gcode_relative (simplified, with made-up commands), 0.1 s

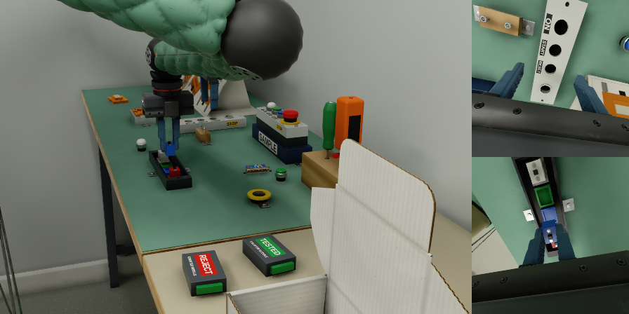R 513 -215 76, -1 0 -100, 92 -39 -1, 19. L 813 19 85, 0 1 -100, 35 94 1, 80. Base. Camera -187 -1269 498, 61 71 -34, 76 -65 0

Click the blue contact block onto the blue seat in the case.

T1 G91 G1 X0.3 Y0.4 Z-4.6 A0.0 B0.0 C0.0 S0.0
